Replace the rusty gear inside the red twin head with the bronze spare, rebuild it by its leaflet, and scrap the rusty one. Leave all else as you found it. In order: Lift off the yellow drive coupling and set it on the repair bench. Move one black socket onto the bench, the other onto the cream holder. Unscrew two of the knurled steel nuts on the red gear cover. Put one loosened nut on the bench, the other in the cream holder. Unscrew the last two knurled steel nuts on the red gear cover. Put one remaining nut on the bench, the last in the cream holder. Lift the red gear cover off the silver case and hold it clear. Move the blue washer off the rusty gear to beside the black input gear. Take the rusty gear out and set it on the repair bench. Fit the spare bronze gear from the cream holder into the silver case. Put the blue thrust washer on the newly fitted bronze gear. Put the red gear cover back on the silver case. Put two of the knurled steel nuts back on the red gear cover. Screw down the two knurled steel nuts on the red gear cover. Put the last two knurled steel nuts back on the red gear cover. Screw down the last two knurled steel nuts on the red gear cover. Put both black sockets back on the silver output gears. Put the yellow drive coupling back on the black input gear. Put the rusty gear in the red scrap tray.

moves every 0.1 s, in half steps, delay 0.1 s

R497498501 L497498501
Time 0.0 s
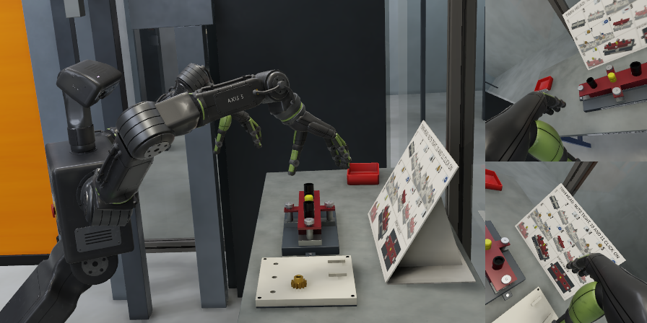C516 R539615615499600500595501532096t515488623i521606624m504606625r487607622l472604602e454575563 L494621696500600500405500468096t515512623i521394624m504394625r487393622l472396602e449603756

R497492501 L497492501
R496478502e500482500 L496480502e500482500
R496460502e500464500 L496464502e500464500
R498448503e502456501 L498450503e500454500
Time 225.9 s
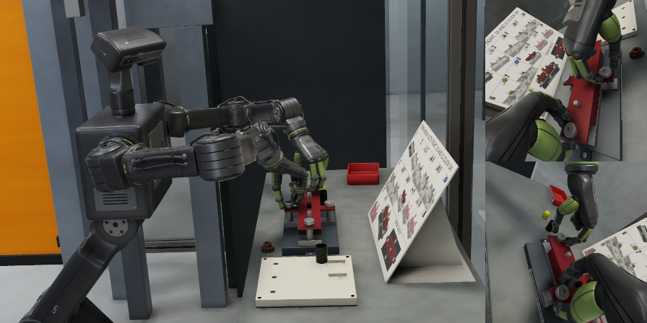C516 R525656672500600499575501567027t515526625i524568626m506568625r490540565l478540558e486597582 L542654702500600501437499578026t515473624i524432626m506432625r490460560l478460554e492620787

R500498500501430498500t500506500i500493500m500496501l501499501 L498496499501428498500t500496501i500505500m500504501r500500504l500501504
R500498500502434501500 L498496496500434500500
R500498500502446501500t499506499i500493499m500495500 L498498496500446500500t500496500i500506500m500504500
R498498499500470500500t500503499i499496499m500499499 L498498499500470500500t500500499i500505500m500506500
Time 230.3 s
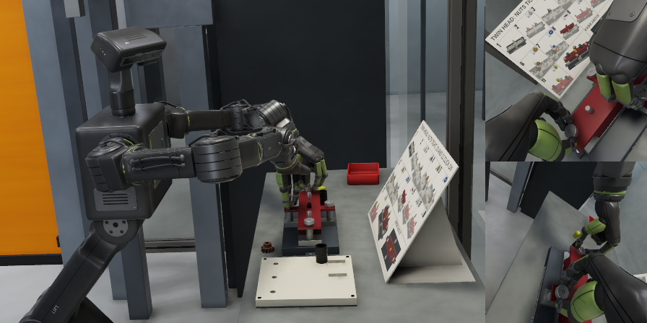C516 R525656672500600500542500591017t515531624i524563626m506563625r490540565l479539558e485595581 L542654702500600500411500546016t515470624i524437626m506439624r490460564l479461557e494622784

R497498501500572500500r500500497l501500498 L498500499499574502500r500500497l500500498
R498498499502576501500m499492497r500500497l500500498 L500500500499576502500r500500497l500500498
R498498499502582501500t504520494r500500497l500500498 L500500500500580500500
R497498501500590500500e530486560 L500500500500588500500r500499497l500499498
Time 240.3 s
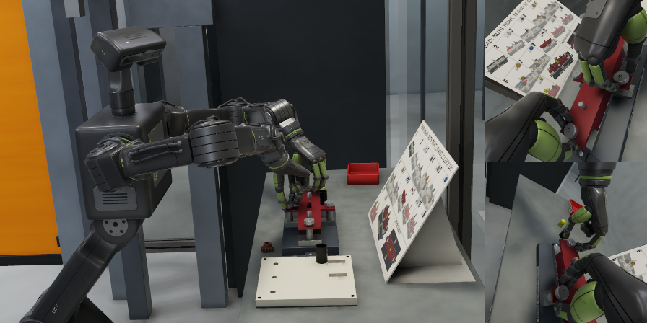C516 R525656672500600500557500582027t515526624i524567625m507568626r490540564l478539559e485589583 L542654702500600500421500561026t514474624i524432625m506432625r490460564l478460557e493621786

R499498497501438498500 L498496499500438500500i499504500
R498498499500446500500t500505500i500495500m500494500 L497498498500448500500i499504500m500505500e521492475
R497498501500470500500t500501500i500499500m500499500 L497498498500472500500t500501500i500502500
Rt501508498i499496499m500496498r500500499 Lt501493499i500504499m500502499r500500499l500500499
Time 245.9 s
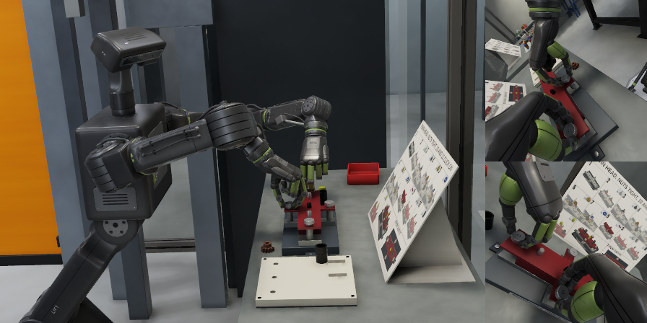C516 R525656671501600501597500475016t513531624i524562625m506561625r490541557l479541552e493585602 L542654701500600500530500595016t516469624i524437625m505439624r490459557l478459551e500624776

R500498500499588502500 L500498500502586501500t499488497i499509498m501504499r499499499
R498500499499570502500t506518494i498493498r499501500 L500498500500570500500m500505498
R498500499500544500500t503508498i499497499m500497499r500501500e506504538 L499498502501544498500t500494498i500504499m500503499r500499500
R500498500500520500500t500499500i500501500m500501500r500499500 Lt501500500i499500500m499500500r501500500
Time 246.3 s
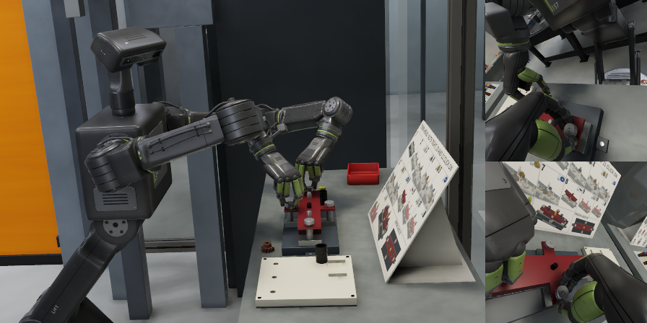C516 R525656672501600500567500426016t513530624i524562625m506561625r490542556l478542551e497587617 L542654701500600499578501562016t515469624i524436626m506438625r490458556l478458551e507622760

R500498500499490502500t500498500i501503500m500503500r500499500 L499498502503486499500t501503500i499498500m500498500
R498500499499460502500t500496500i501505500m500505500 L499500502501460498500t500504500i499497500m500497500
R498500499500434500500i500503500 L497500501501432498500i500498499m500498499e477508561
R497498498500414500500 L497500501501412498500
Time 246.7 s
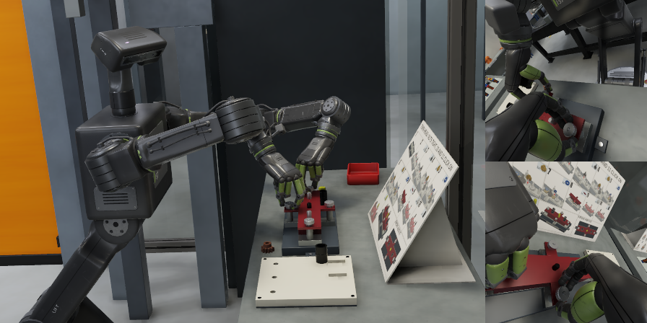C516 R525656672501600500578500438024t512526624i525566625m506564625r490542556l478542551e496586616 L542654701500600500567500574023t516472624i523432626m506434625r491458556l478458551e507622761

R497496498500406500500t501500500m500502500r500500503l500500502e478496416 L497498498499404497500
R497496498500404500500t502500500i500501500r500499503l500499503 L497496498498402499500
R498498496500402500500r500499507l501498506 L497496498498400499500
R498500496500402500500m500501500l500499503e467518416 L497498498498400499500m500499500r500501502l500502502
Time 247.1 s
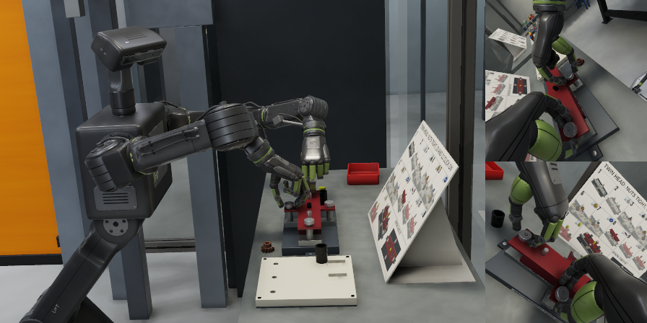C516 R525656672500600499600500504027t514525624i524567625m506567625r490541559l478541553e492585600 L542654702500600501502499600025t515473624i523432625m506434624r491458556l478458551e499623778

R499498497503410499500t501501500r500500503 L497498498498410496500r499500503
R499498497503420499500r500500502l500500502e473502454 L497496498498420496500t500501500m500499501r499501503l500501502
R499498497500426500500r500500502 L497496498498424499500m501499501r500501506l501501505
R500496500500432500500r500500502 L497496498498430499500r500501505
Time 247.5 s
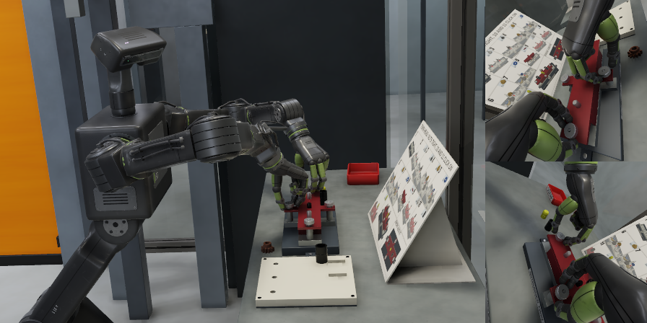C516 R525656671500600499576500565027t515526624i524567625m506568625r490540564l478540557e486587585 L542654702500600500440500580026t515473624i523432625m506433625r490459559l478460553e492622786

R502498501502436501500r500500502l500500502 L497496498500434500500r500500504
R500498500503436499500t500504500i500496500m500496500l501499502e507560486 L497498498500436500500t500496500i500504500m500505500r500500503l500500503e518492480
R499498497501438498500 L498498499500438500500
R498500496500446500500t500504500m500496500 L498496499500446500500i500504500m500505500
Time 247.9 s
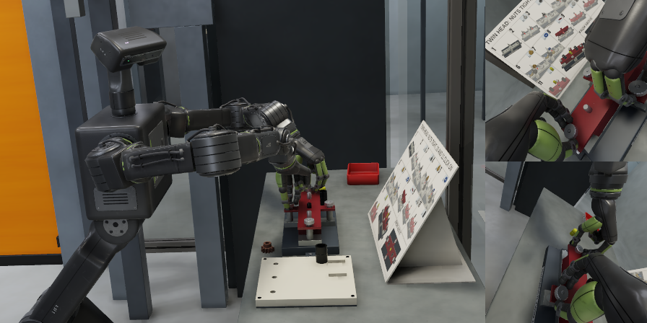C516 R526656671500600500531500595021t515529624i524565625m506565625r490540566l479539559e486597581 L542654702500600500407500536021t515472624i523435625m506436625r490460565l479461559e495620783

R498498499500466500500t500504500i499501500m500496500 L497496498500468500500t500501500i500504500m500504500
R498498499500492500500t500499500m500496500 L497498498500494500500i500504500
R497498501500524500500t501505498i499497499m500499499r500500499l500500499 L498498499500524500500t501498500i500499500m500501500
R497498501500548500500t501510497i499493498m500497498r500500497l500500497 L497500501500548500500t501489498i500502499m500503498r500500499l501500499
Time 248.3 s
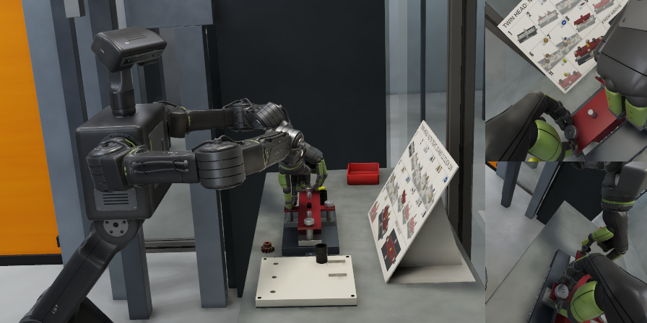C516 R526656672499600500520500598020t515529624i524566625m506562625r490540566l479539560e487600582 L542654701500600500403500526020t515473624i524437626m506439626r490460566l478461559e497620781

R496498499500560500500t501511497i499494499 L497498501500562500500t502482495i499506498m500506497r500500497l501500497
R496498499500566500500t502511497i499494499m500496498r500500497l501500497 L498498499500566500500t501479493i499509497m499508496
R497498501500568500500t503513496i499493498m500495498r500500497l501501498e501470513 L498498499500568500500t500481494m499509496r500500497l500500497
R497498501500572500500t503514496i499492498m500494498r500500497l501501498 L500498500500570500500i499510497m499510496r500500497l500500498
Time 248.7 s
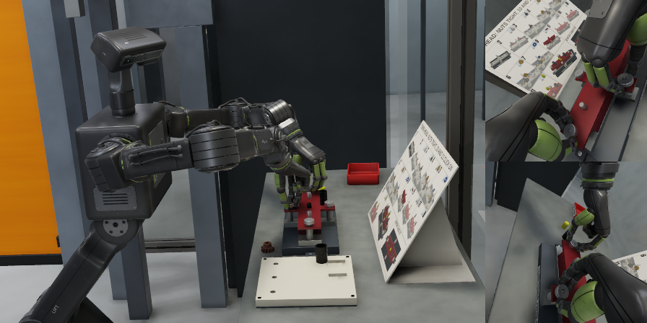C516 R525656671500600500567500574017t513531624i524564625m506562624r490540562l479539556e485590583 L542654702500600500430500571016t516469624i524437625m506439625r490460563l479461556e492620786

R497498501500574500500t504517495i499491498m500494498r500500497l500500498 L501498498500572500500m500510496r500500497l500500498
R497498501500580500500m500494498r500500497l500500498 L500498500500580500500r500500497l501499498
R499498502500590500500t505518494i498490497m500494497l500500498e531486563 L500500500502590501500t500481494m500508497r500500497l501499498
R499498502500596500500t505518494r500501498l500501498 L500500500502596501500
